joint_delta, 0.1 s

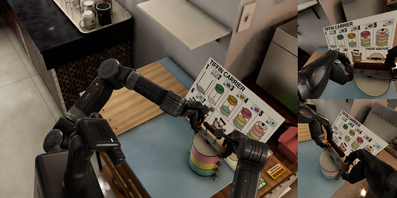R joints 120 30 -73 73 -76 77 -166, 618 -68 197, -19 23 -95, 78 62 0, 32, tips 15 24 124, 24 70 125, 6 71 125, -10 40 65, -22 39 57. L joints 135 26 -90 96 77 -97 111, 592 75 197, 19 -23 -95, -78 -62 0, 32, tips 15 -23 124, 24 -70 125, 6 -70 125, -10 -41 64, -21 -39 59. Torso joints 115. Base. Camera 111 -484 1088, 30 62 -73, 90 -43 1

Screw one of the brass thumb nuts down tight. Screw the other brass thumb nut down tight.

R499501503498505501489501t499501500m500500500r500500501l501500501 L502494498496501490507499t500499500m500500500r500500501l500500500 B500500500
